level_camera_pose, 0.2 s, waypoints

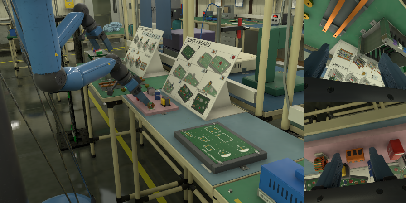R -53 434 1208, 54 81 22, -37 0 93, 52. L -270 254 1551, 33 86 38, -76 1 65, 94. Camera 468, -1 34 94, 100 4 0
R487609552554581522463500593052 L433564638533586538424501565094

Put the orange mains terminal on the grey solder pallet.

R487608552555581522463500593012
